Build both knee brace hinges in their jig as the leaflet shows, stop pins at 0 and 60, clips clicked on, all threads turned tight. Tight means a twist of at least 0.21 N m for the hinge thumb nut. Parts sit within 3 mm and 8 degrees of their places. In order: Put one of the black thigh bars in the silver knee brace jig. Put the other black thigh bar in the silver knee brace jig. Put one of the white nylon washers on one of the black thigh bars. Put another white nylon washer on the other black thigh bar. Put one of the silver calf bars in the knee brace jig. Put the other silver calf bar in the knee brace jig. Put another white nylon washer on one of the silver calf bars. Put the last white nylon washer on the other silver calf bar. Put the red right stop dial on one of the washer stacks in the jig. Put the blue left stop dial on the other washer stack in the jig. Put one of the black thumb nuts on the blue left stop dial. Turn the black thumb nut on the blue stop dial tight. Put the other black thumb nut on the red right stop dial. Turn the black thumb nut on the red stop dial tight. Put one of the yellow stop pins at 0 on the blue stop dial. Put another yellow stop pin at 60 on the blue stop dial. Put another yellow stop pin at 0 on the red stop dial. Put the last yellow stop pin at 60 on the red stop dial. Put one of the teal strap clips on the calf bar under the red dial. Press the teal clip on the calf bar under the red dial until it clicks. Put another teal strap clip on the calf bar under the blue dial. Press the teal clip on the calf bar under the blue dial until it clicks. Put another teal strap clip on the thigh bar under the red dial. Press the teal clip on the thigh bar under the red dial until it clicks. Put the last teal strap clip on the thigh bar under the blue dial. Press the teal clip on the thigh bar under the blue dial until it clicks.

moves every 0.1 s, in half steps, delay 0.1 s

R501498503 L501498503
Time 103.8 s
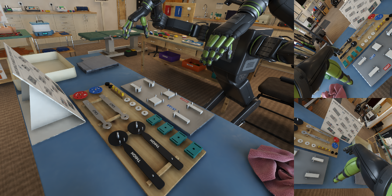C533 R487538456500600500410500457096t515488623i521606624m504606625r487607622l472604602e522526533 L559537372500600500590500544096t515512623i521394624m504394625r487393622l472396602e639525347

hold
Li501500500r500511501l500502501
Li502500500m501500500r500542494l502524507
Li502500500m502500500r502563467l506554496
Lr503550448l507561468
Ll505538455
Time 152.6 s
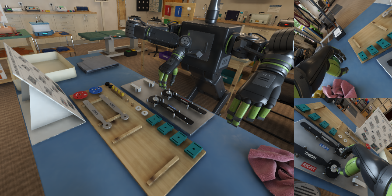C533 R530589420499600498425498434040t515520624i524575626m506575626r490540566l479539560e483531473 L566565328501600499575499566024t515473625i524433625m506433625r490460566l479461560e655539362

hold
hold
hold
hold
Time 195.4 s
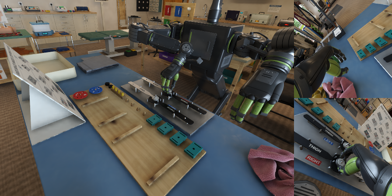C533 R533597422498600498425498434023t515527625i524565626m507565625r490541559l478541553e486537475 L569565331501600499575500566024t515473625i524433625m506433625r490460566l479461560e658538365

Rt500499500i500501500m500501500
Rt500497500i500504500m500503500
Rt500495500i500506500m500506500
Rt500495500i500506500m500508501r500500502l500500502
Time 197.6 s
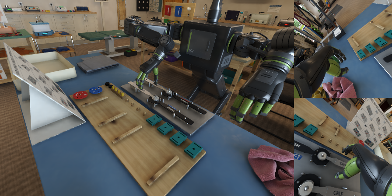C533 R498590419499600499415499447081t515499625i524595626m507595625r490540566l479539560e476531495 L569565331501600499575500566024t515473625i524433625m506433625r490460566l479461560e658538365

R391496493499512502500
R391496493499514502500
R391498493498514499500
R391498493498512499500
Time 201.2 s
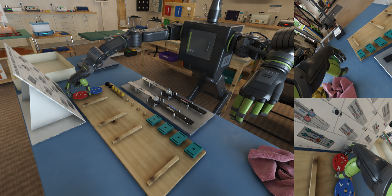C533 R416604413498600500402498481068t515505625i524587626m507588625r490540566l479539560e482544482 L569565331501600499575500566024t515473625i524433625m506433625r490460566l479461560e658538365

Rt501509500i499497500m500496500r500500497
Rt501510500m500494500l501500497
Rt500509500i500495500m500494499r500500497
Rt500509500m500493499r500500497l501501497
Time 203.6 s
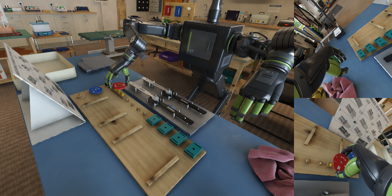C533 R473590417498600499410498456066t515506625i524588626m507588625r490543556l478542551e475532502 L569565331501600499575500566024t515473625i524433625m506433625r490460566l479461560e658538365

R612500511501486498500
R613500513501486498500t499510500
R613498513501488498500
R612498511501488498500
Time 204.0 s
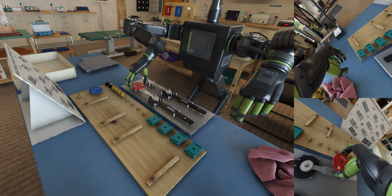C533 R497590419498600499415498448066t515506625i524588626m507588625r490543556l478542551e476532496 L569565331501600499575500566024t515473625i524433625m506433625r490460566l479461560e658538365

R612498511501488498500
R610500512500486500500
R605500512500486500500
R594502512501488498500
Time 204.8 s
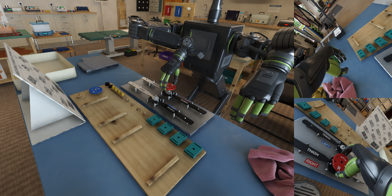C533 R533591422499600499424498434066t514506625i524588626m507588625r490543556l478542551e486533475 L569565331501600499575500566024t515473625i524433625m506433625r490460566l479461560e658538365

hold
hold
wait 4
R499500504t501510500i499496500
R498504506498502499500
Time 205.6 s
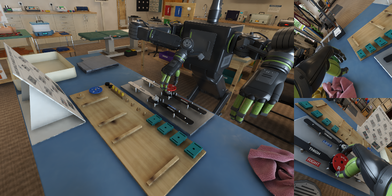C533 R533592422499600499425498434066t514506625i524588626m507588625r490543556l478542551e486533475 L569565331501600499575500566024t515473625i524433625m506433625r490460566l479461560e658538365

R498508506499504497500
R499508504
R499508502
R501508503
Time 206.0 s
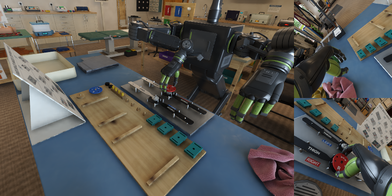C533 R533594422500600498423499436066t515506625i523588626m506588625r490543556l478542551e486535475 L569565331501600499575500566024t515473625i524433625m506433625r490460566l479461560e658538365

R501508503
R501506503
R499506502
R499508502
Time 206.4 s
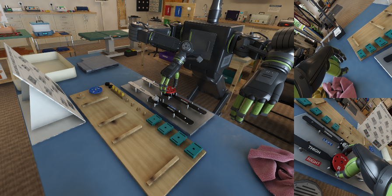C533 R533596422500600499423499436066t515506625i523588626m506588625r490543556l478542551e486536475 L569565331501600499575500566024t515473625i524433625m506433625r490460566l479461560e658538365

R499506502
hold
hold
Rt500508500i499497500m500495500
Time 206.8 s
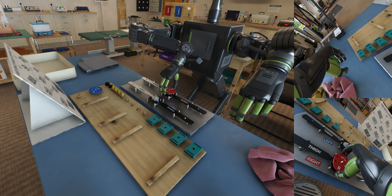C533 R533597422500600499423499436067t515506625i523588626m506588625r490543556l478542551e486536475 L569565331501600499575500566024t515473625i524433625m506433625r490460566l479461560e658538365

Rt500503500i500499500m500498500
Rt500499500i500501500m500501500
Rt500497500i500503500m500503500
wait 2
Ri500501500m500502500r500499502l500499501
Rt500499500i500501500r500496504l501497503
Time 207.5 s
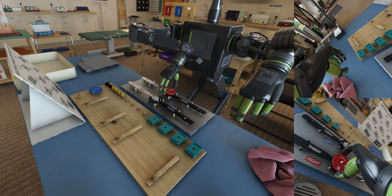C533 R533598422500600499423499436072t515503625i523591626m506591625r490543556l478542551e486536475 L569565331501600499575500566024t515473625i524433625m506433625r490460566l479461560e658538365

Ri500501500r500499505l501498505
Rt500499500i500501500r500499503
Rr500501504l500500502
Rt500497500i500503500m500503500r500501503l500501503
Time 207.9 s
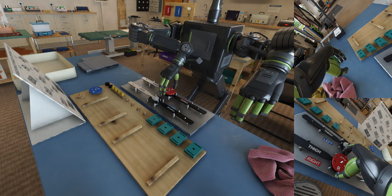C533 R533597422500600499423499436075t515502625i523592626m507592625r490541561l478539555e486536475 L569565331501600499575500566024t515473625i524433625m506433625r490460566l479461560e658538365

R501486503r500501503
R499470504r500500502l500500502
R479464504499498502500l500500501
R453468505499496502500t500499500i500501500r500499501
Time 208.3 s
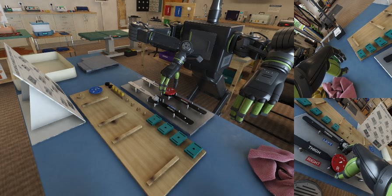C533 R532594422500600498424499435080t515499625i523594626m507595625r490542564l478540558e485533477 L569565331501600499575500566024t515473625i524433625m506433625r490460566l479461560e658538365

R424476506500496500500r500499501l501500501
R403486506500494500500
R395494505500494500500r500499501
R395496505500494500500
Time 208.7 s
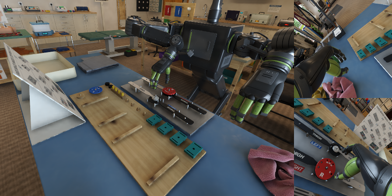C533 R515590423499600499426499433081t514498625i523595626m507595625r490541566l479540559e477531495 L569565331501600499575500566024t515473625i524433625m506433625r490460566l479461560e658538365

R395496505
R394496507500496500500
R394498507500494500500
R394498507499494502500
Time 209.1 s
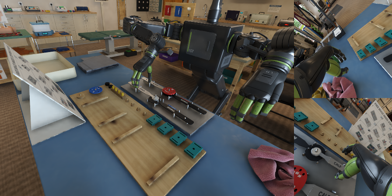C533 R492590424500600499429499430081t514498625i523595626m507595625r490540566l479540559e473532511 L569565331501600499575500566024t515473625i524433625m506433625r490460566l479461560e658538365

R394498507499496502500
R395496505498496499500
R395496505498494499500
R396496508499494502500
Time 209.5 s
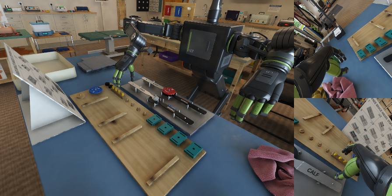C533 R468589425500600499432499427081t514498625i523595626m507595625r490540566l479540559e473533519 L569565331501600499575500566024t515473625i524433625m506433625r490460566l479461560e658538365

R396498508499496502500
R396500506499496502500
R399506505499494502500
R405512505499494502500
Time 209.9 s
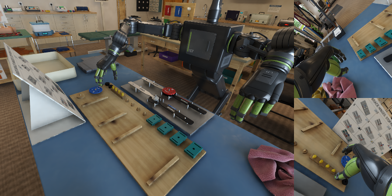C533 R445590426499600500434499424081t514498625i523595626m507595625r490540566l479540559e473535520 L569565331501600499575500566024t515473625i524433625m506433625r490460566l479461560e658538365

R429524504499494502500
R458534503
R481528503499498502500
R495518502
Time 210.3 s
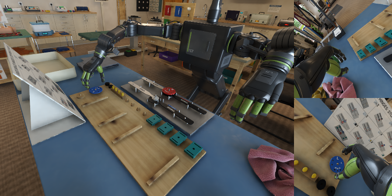C533 R432596427499600500437499422081t514498625i523595626m507595625r490540566l479540559e473539517 L569565331501600499575500566024t515473625i524433625m506433625r490460566l479461560e658538365

hold
R502502501
hold
hold
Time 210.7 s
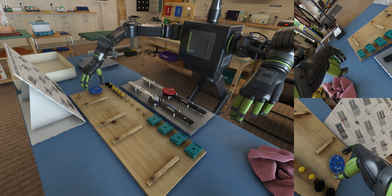C533 R431598427498600499438498422081t514498625i523595626m507595625r490540566l479540559e473539517 L569565331501600499575500566024t515473625i524433625m506433625r490460566l479461560e658538365

R501498503
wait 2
R503506503
R503516503
R503522503499500497500
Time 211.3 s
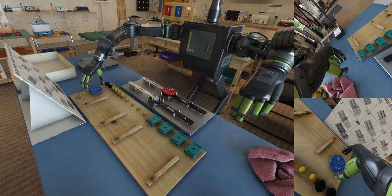C533 R432600427498600500438498422081t514498625i523595626m507595625r490540566l479540559e473540517 L569565331501600499575500566024t515473625i524433625m506433625r490460566l479461560e658538365

R502520501
R502516501
R501512503
hold
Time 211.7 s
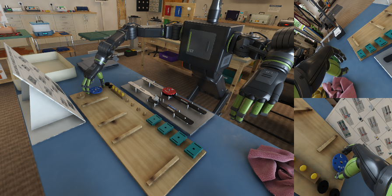C533 R432604427499600499438499422081t514498625i523595626m507595625r490540566l479540559e473542517 L569565331501600499575500566024t515473625i524433625m506433625r490460566l479461560e658538365

hold
Rt501504500i500495500m500495500
Rt501510500i500490500
Rm500495500
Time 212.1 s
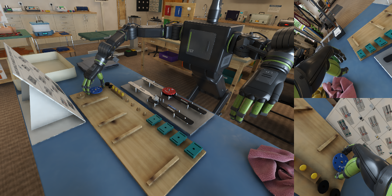C533 R432604427499600499438499422073t515503625i523590626m507591625r490540566l479540559e473542517 L569565331501600499575500566024t515473625i524433625m506433625r490460566l479461560e658538365

Rt500502500i500497500m500495500
Rt500497500i500502500m500495500
Rt500503500i500499500m500499500r500500499
Rt500510500i500496500m500499500r500500497l500500498
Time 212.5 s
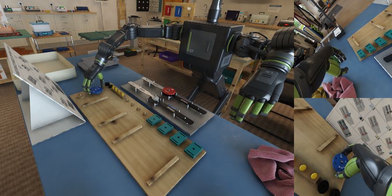C533 R432604427499600499438499422069t515503625i524588626m506587625r490540566l479540559e473542517 L569565331501600499575500566024t515473625i524433625m506433625r490460566l479461560e658538365

R501498503500502500500t500513500i500495500m500498500
Rt500510500m500496500r500500497l501500497
Rt501510500i499494500m500494499r500500497
Rr500500497l501500498
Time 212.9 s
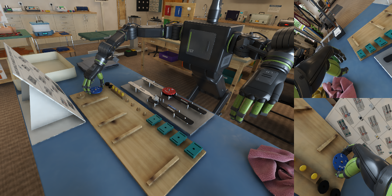C533 R432604427499600499437499423066t515507625i524587626m506588625r490540562l479540556e473542517 L569565331501600499575500566024t515473625i524433625m506433625r490460566l479461560e658538365

Rr500500497l500500498
Rr500500497l500500498
hold
R500488500t500510500r500501498l500501498
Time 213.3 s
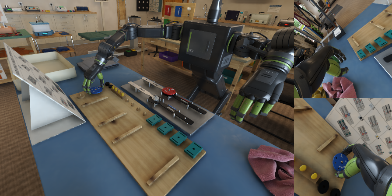C533 R432604427499600499437499422066t516506625i523587626m506588625r490540559l479540554e473542517 L569565331501600499575500566024t515473625i524433625m506433625r490460566l479461560e658538365

R502476501
R508460501500504500500
R522450498500510500500r499501499l500501498
R551448490500514500500
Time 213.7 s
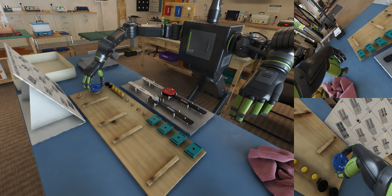C533 R434596426499600499434499425066t516506625i523587626m506588625r490541558l479541552e473538518 L569565331501600499575500566024t515473625i524433625m506433625r490460566l479461560e658538365

R578458484500514500500
R593474479500512500500r500501499
R600486477500512500500
R600496476500514500500e503486465
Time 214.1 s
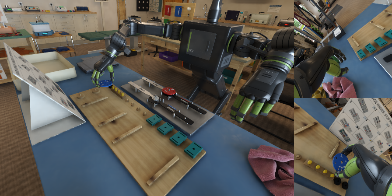C533 R453590422499600499427498432066t516506625i523587626m506588625r490542556l478542551e473535516 L569565331501600499575500566024t515473625i524433625m506433625r490460566l479461560e658538365

R600498477500514500500
R600498477501512498500
R600498477501512498500
R600498477500514500500
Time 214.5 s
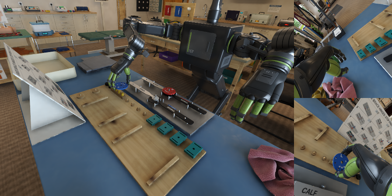C533 R474590416499600499421498439066t516506625i523587626m506588625r490542556l478542551e474532505 L569565331501600499575500566024t515473625i524433625m506433625r490460566l479461560e658539365

R601498478500514500500
R601500478500512500500
R600500477500512500500
R595500478500512500500
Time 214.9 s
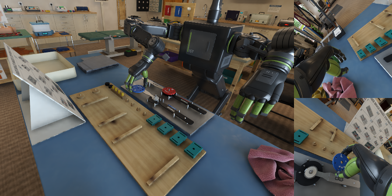C533 R496591410498600498415498448066t516506625i523587626m506588625r490542556l478542551e479532489 L569565331501600499575500566024t515473625i524433625m506433625r490460566l479461560e658539365

R590500480501512498500
R575502485501514498500
R558504489500512500500
R532506496500506500500
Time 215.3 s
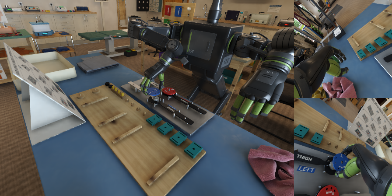C533 R513591406498600499410498456066t516506625i523587626m506588625r490542556l478542551e486533475 L569565331501600499575500566024t515473625i524433625m506433625r490460566l479461560e658539364

R511508500
R501506503
hold
hold
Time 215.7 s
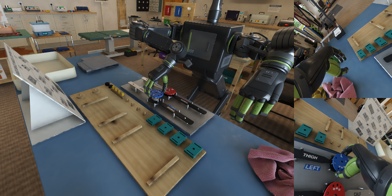C533 R514593405499600499410498457066t516506625i523587626m506588625r490542556l478542551e487534474 L569565331501600499575500566024t515473625i524433625m506433625r490460566l479461560e658539364

Rt499510500i500495500r500501499
hold
hold
hold
hold
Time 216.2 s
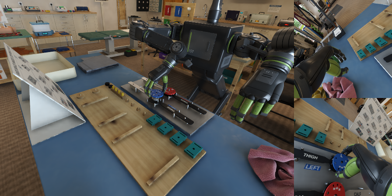C533 R514593405499600499410498456066t515506625i524587626m506588625r490543556l478542551e487534473 L569565331501600499575500566024t515473625i524433625m506433625r490460566l479461560e658539364

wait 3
R497500501500502500500
R496504500498506499500
R497506501
R499506504t501510500
